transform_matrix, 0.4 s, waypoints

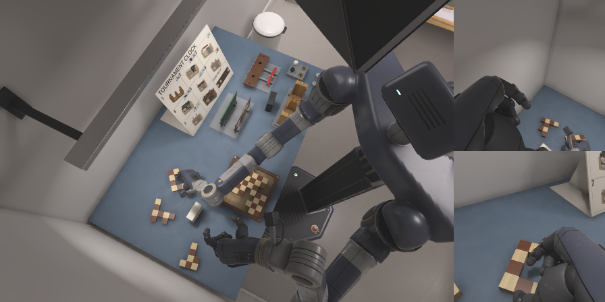R 647 -150 44, 56 0 -83, 1 -100 0, 23, tips 15 20 124, 15 73 125, 6 44 74, -10 40 66, -22 39 60. L 521 101 502, 13 -63 -77, -98 -20 0, 39, tips 15 -10 124, 16 -83 125, 6 -44 74, -10 -40 66, -22 -40 59. Base. Camera 538 155 1208, -11 -33 -94, -97 24 2
right matrix: 0.832 0.011 0.555 0.647 0.012 -1.000 0.003 -0.150 0.555 0.004 -0.832 0.044; gripper: 0.023; thumb: 0.015 0.020 0.124; index: 0.015 0.073 0.125; middle: 0.006 0.044 0.074; ring: -0.010 0.040 0.066; little: -0.022 0.039 0.060
left matrix: 0.152 -0.980 0.126 0.521 -0.753 -0.198 -0.628 0.101 0.641 0.001 -0.768 0.502; gripper: 0.039; thumb: 0.015 -0.010 0.124; index: 0.016 -0.083 0.125; middle: 0.006 -0.044 0.074; ring: -0.010 -0.040 0.066; little: -0.022 -0.040 0.059
base: 0.000 0.000 0.000

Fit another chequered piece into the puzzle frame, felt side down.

right matrix: 0.833 0.014 0.554 0.647 0.014 -1.000 0.005 -0.146 0.554 0.004 -0.833 0.029; gripper: 0.017; thumb: 0.015 0.025 0.124; index: 0.015 0.069 0.125; ring: -0.010 0.040 0.067; little: -0.021 0.040 0.060
left matrix: 0.152 -0.980 0.126 0.522 -0.752 -0.198 -0.628 0.102 0.641 0.001 -0.768 0.502; index: 0.016 -0.084 0.125; middle: 0.006 -0.043 0.074; little: -0.021 -0.040 0.059
